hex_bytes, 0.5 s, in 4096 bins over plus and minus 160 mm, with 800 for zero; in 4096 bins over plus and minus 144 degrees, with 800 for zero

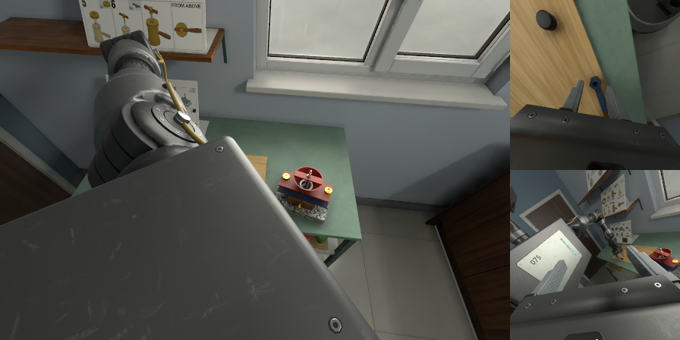R 321 226 -3, -79 7 61, 59 36 72, 110. L -224 778 454, 1 100 -1, -66 0 -75, 40. Head 60 54. Camera 828, 0 81 59, 100 0 0

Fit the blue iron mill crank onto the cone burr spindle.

8008008008008008000007F58068FA7FF8007F9A29800800
